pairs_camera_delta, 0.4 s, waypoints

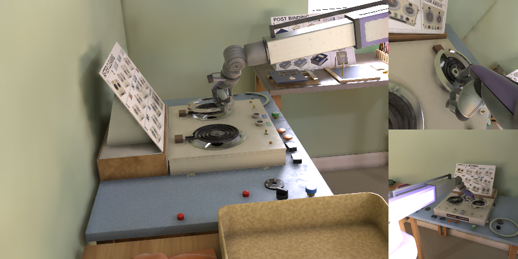R 99 -66 1593, 12 94 33, -37 -26 89, 0, tips 18 37 104, 19 58 104, 7 33 70, -8 29 65, -17 31 57. Base. Camera 662, -8 -92 -39

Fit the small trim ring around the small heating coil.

position x=+1 y=+16 z=+6 rotation rx=+0.7 ry=-1.6 rz=-0.2 thumb thumb_x=+1 thumb_y=+5 thumb_z=-3 index index_x=+1 index_y=-6 index_z=-3 middle middle_x=+0 middle_y=+0 middle_z=+0 ring ring_x=+0 ring_y=+0 ring_z=-1 little little_x=+1 little_y=+0 little_z=+1
